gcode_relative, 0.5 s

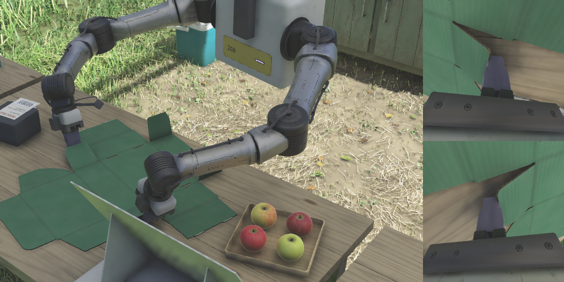R 635 -152 832, 3 34 -94, 8 94 34, 0. L 670 253 833, -3 -34 -94, 8 94 -34, 0. Base. Camera 1420 1267 1846, -58 -62 -54, -74 68 1

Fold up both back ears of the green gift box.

T1 G91 G1 X5.9 Y65.3 Z27.6 A-1.3 B0.1 C0.0 S0.0
T2 G91 G1 X-5.5 Y-65.6 Z27.4 A1.1 B-0.1 C0.0 S0.3
